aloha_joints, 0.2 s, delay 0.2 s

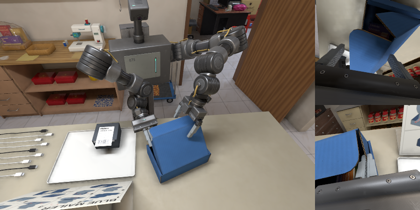R joints 118 -2 -128 122 -75 -53 36, 595 -71 962, 90 11 -42, 10 -99 -3, 2. L joints 120 22 -110 92 -56 31 87, 570 82 1011, 4 -37 -93, 99 13 -1, 110. Torso joints 630. Base. Camera 969 -145 1544, -71 19 -68, 27 96 -1
[2.091, 0.376, -1.925, 1.600, -0.976, 0.543, 1.523, 1.00, 2.066, -0.029, -2.228, 2.133, -1.314, -0.933, 0.636, 0.02, 0.630, 0.000, 0.000, 0.000]

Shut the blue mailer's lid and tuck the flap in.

[2.085, 0.375, -1.928, 1.599, -0.976, 0.547, 1.518, 1.00, 2.068, -0.022, -2.220, 2.128, -1.300, -0.919, 0.610, 0.03, 0.629, 0.000, 0.000, 0.000]
